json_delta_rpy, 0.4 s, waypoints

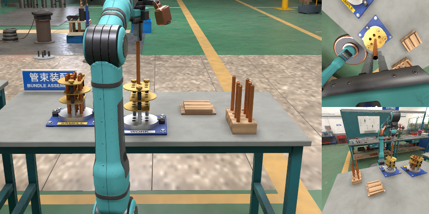R 507 -226 388, 1 0 -100, 66 -75 0, 15. Base. Camera -1176 277 680, 89 -32 -32, -34 -94 0

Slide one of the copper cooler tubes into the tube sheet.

{"arm": {"position": {"x": -6.2, "y": -3.3, "z": -7.0}, "grip": 0.00}, "base": {"forward": 0.2, "left": -0.1, "turn_left": 0.0}}
